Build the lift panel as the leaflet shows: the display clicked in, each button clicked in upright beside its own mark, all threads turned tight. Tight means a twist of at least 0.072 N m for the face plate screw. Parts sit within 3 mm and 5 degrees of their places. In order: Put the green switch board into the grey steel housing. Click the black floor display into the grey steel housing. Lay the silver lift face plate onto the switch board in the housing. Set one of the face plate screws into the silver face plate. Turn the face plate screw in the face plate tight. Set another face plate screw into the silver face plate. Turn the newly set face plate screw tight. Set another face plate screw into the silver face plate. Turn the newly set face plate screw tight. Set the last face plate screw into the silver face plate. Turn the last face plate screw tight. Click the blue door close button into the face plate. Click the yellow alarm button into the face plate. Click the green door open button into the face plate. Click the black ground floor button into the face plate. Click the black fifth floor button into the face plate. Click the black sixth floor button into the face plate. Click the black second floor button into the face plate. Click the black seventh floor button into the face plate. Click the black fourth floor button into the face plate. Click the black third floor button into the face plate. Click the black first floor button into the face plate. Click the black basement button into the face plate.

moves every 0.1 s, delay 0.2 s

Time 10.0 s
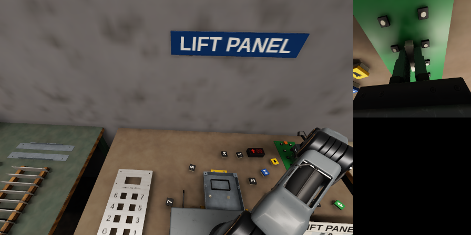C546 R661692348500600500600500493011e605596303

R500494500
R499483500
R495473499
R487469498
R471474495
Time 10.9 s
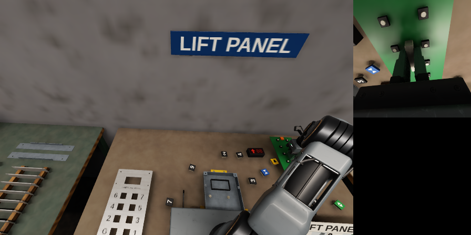C546 R642678346501600500600499493011e594575300

R436498490
R436498490
R437498490
R437498490
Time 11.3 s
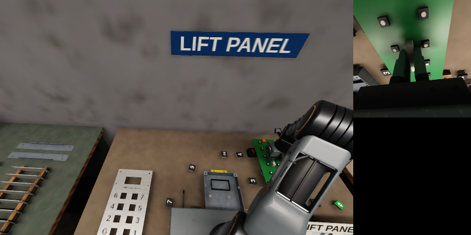C546 R615677341501600500600499493011e580562298

R436498490
R437498491
R437498491
R446499492
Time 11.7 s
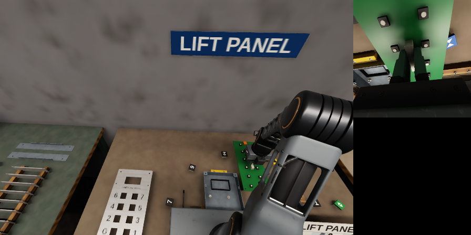C546 R587676337501600500600499493011e566555296

R460499494
R476499496
R491500499500500501500
hold
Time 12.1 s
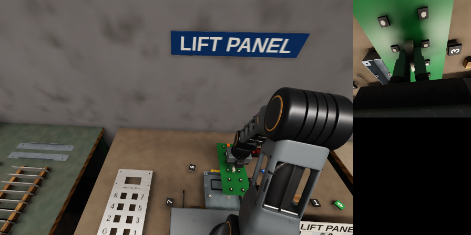C546 R569676334501600500600499493011e557552294

hold
hold
hold
R500499500
B493500499
